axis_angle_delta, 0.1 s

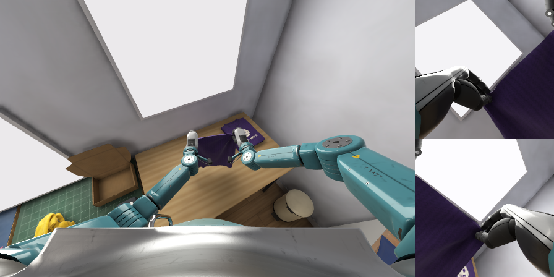R 570 -152 438, 62 5 -78, 78 7 62, 0, tips 22 42 123, 22 59 126, 5 54 125. L 550 74 436, 61 5 -79, -78 -7 -62, 0, tips 15 -42 123, 21 -57 125, 6 -57 126. Base. Head 0 52. Camera 85 0 1037, 62 0 -79, 0 -100 0

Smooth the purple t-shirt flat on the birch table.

right position: 0.7 -0.4 0.0; rotation: 0.17 -0.70 0.70 2.9; thumb: -0.1 3.4 -2.0; index: -0.3 -2.9 -1.4; middle: 0.0 -1.2 -0.6
left position: -0.1 -0.4 0.0; rotation: 0.00 -0.62 0.78 3.2; gripper: 0.0; thumb: 0.5 -3.5 -2.0; index: -0.1 2.7 -1.4; middle: 0.0 1.6 -0.8
